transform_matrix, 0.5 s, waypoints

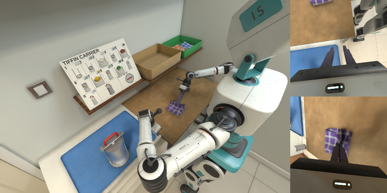R 434 -113 36, -3 54 -84, 6 -84 -54, 3. L 352 279 115, 0 -31 -95, -100 0 0, 38. Base. Camera 30 641 900, 54 -49 -69, -70 -71 -5
right matrix: 0.998 0.059 -0.035 0.434 0.068 -0.842 0.535 -0.113 0.002 -0.536 -0.844 0.036; gripper: 0.003
left matrix: 0.002 -1.000 0.000 0.352 -0.950 -0.002 -0.311 0.279 0.311 0.001 -0.950 0.115; gripper: 0.038
base: 0.000 0.000 0.000

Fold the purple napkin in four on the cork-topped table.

right matrix: 0.997 0.068 -0.024 0.434 0.072 -0.902 0.426 -0.119 0.007 -0.427 -0.904 0.028
